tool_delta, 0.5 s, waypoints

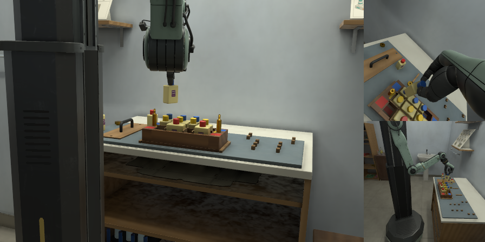R -34 98 1264, -1 100 0, 14 0 99, 7, tips 19 37 148, 22 71 150, 8 54 76, -14 52 68. Base. Camera 327, 1 19 98, 100 -3 0

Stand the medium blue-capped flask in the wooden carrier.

R427488501500499567493t501512497i501487496m500500500r500500500 B500500500
